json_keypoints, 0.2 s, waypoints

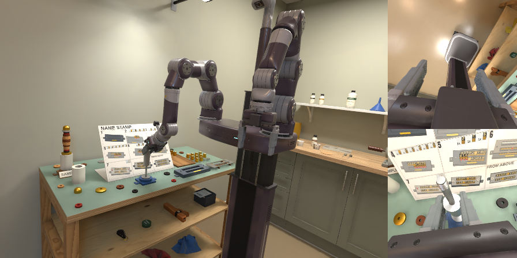R 334 -344 1028, 2 -75 -67, -100 -3 0, 29. L 275 233 1193, -1 0 -100, 20 -98 0, 94. Base. Camera 916 606 1363, -68 -72 -18, -74 67 10
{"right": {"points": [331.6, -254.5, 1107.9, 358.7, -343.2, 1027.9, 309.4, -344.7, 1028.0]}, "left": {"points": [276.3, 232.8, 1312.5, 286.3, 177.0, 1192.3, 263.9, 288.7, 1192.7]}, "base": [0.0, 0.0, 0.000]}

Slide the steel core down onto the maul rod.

{"right": {"points": [331.2, -254.6, 1074.9, 353.6, -343.3, 994.8, 314.3, -344.6, 994.9]}, "left": {"points": [276.4, 232.1, 1312.5, 286.3, 176.4, 1192.3, 263.9, 288.2, 1192.8]}}
